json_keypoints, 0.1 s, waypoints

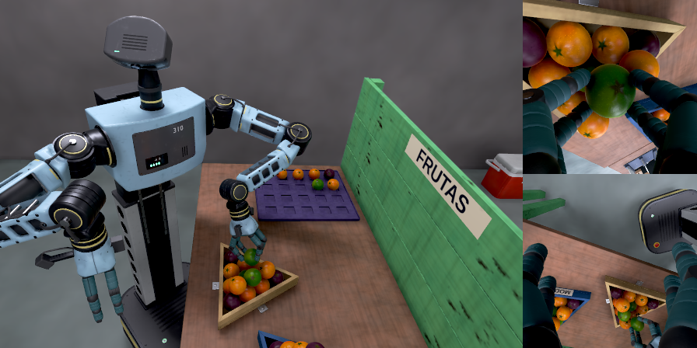R 402 -318 324, 0 0 -100, -96 29 0, 112, tips 19 -66 131, 19 66 131, -19 66 131, -19 -66 131. L 414 94 122, 42 1 -91, 78 50 37, 34, tips 19 25 130, 19 -25 131, -19 -25 131, -19 26 131. Base. Camera 891 -398 928, -56 59 -58, 68 73 8
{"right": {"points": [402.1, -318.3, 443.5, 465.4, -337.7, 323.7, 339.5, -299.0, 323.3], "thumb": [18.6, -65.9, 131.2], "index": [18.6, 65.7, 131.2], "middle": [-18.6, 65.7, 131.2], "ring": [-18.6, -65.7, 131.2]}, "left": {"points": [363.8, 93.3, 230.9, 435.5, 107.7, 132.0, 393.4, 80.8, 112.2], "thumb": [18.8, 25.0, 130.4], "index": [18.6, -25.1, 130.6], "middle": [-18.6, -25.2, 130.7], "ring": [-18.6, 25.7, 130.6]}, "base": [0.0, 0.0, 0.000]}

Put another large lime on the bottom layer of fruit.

{"right": {"points": [402.8, -317.0, 443.8, 465.2, -337.0, 323.6, 339.5, -297.7, 324.1]}, "left": {"points": [364.7, 94.9, 203.7, 429.3, 105.5, 101.3, 398.7, 85.8, 87.3], "thumb": [18.7, 21.5, 130.0], "index": [18.6, -18.5, 129.2], "middle": [-18.6, -17.3, 128.7], "ring": [-18.6, 17.6, 128.6]}, "base": [0.7, 0.0, 0.000]}
